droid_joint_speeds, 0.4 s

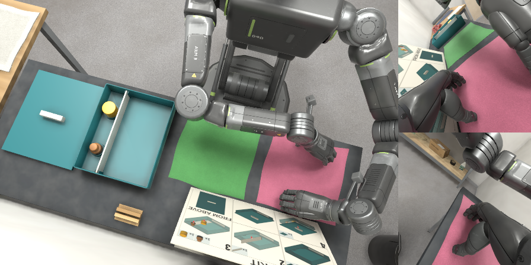R joints 86 -6 -89 90 72 -56 8, 354 240 15, 0 0 -100, 3 100 0, 77, tips 15 0 124, 21 93 126, 4 93 125, -13 93 122, -28 95 107. L joints 63 41 -41 80 93 -91 -64, 534 229 15, 0 0 -100, 4 100 0, 78, tips 15 0 125, 21 -93 126, 4 -93 125, -13 -94 121, -28 -95 107. Torso joints 183. Base. Camera 649 -76 982, -24 -7 -97, -27 96 0

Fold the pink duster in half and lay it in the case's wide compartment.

[-0.02, -0.01, -0.01, -0.03, 0.00, 0.01, -0.03, 0.19, 0.000, 0.000, 0.000, 0.000, 0.000, 0.000, 0.000, 0.003, 0.000, 0.000, 0.000, 0.000, 0.000, 0.000, 0.000, -0.01, -0.01, 0.00, -0.03, -0.01, 0.01, -0.03, 0.28, 0.000, -0.020, 0.000, -0.002, 0.013, 0.000, -0.002, 0.008, -0.001, 0.000, 0.015, 0.000, 0.000, 0.011, 0.004, -0.001, 0.000, 0.000, 0.000]
